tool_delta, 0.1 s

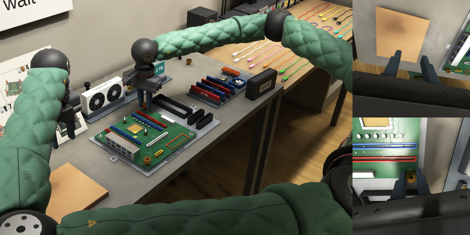R -86 785 1204, 0 100 0, -89 0 47, 21. L -273 648 819, 1 100 0, 65 0 76, 42. Camera 823, 2 57 82, 100 -3 0

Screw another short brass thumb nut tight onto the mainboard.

R500500501500500553479 L500500500
